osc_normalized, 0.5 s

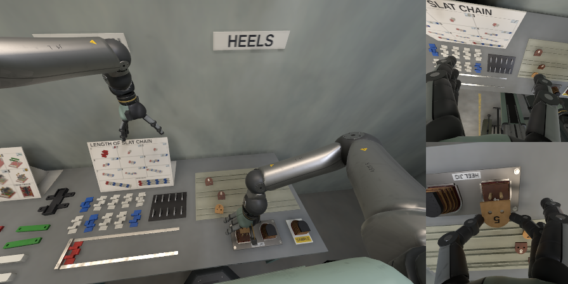R 318 -177 884, 0 1 -100, 4 100 1, 42, tips 0 -31 145, 23 78 145, 0 28 146, -23 79 145. L 640 221 1197, 0 0 -100, 0 -100 0, 126, tips 0 76 145, 23 -74 147, 0 -74 147, -23 -74 147. Base. Camera 138 -12 1592, 71 -10 -69, -14 -99 0

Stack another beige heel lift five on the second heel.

[-0.113, 0.010, -0.038, -0.001, 0.002, -0.014, 0.57, 0.000, 0.000, 0.000, 0.000, 0.000, 0.000, 0.000, 0.000, 0.000, 0.000, 0.000, 0.000, 0.000, 0.000, 0.000, 0.000, 0.000, 0.000, -1.00, 0.000, 0.000, 0.000, 0.000, 0.000, 0.000, 0.000, 0.000, 0.000, 0.000, 0.000, 0.000, 0.000, 0.000, 0.000]
